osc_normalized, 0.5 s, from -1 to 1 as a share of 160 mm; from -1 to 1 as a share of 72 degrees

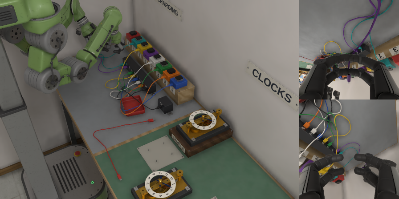R 429 62 1013, 5 35 -93, -81 56 16, 23, tips 18 -19 131, 18 19 130, -18 19 131, -18 -19 131. L 417 192 961, 34 -44 -83, 80 60 0, 0, tips 19 4 131, 18 -4 131, -18 -7 130, -18 8 130. Base. Camera -98 -1275 1966, 36 64 -68, 87 -49 -1

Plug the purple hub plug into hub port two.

[-0.096, 0.110, 0.064, 0.209, -0.057, 0.436, 0.64, 0.000, 0.000, 0.000, 0.000, 0.000, 0.000, 0.000, 0.000, 0.000, 0.000, 0.000, 0.000, -0.125, -0.244, 0.035, -0.118, -0.062, -0.211, 1.00, 0.000, 0.000, 0.000, 0.000, 0.000, 0.000, 0.000, 0.000, 0.000, 0.000, 0.000, 0.000, 0.000, 0.000, 0.000]
